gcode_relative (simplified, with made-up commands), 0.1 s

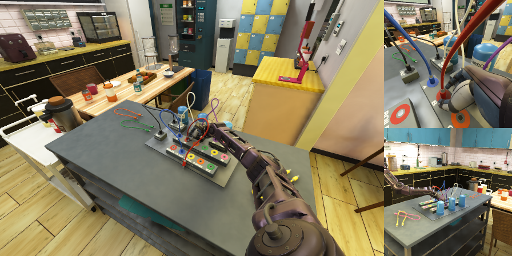R 613 -405 58, 38 55 -74, 79 -62 -5, 15, tips 12 20 104, 13 59 105, 5 36 61, -8 33 53, -18 32 48. Base. Head -37 38. Camera 120 -55 595, 63 -47 -62, -60 -80 0

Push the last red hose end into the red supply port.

G91 G1 X-2.7 Y-1.0 Z0.4 A-1.9 B2.3 C1.6 S15.3
